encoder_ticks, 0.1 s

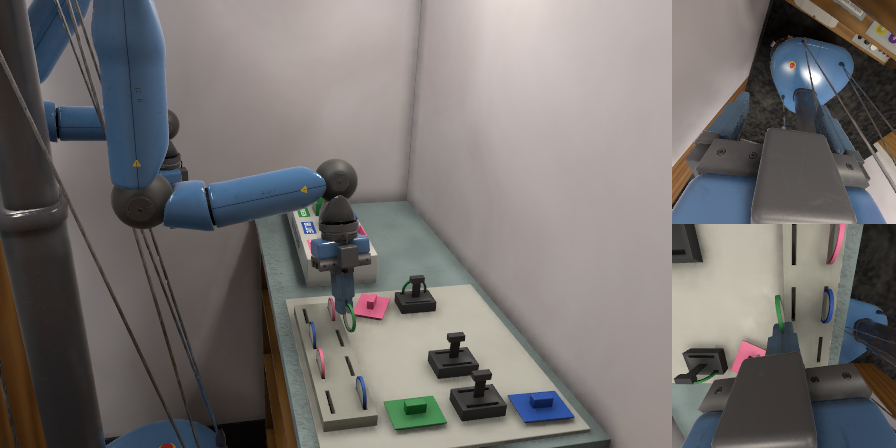R joints 14 -10 110 -15 -97 79, 356 -344 71, -3 -26 -97, -100 9 0, 3. L joints -4 -45 130 0 -85 4, 165 209 64, 0 0 -100, 0 -100 0, 94. Torso joints 830. Base. Camera -62 -1143 617, 41 82 -40, 90 -44 2
2209,1932,3297,1879,942,2947,3,2001,1539,3528,2048,1078,2096,94,830,0,0,2048

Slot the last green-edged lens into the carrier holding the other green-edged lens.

2191,1951,3283,1895,985,2759,0,2001,1540,3527,2048,1078,2095,94,830,0,0,2048
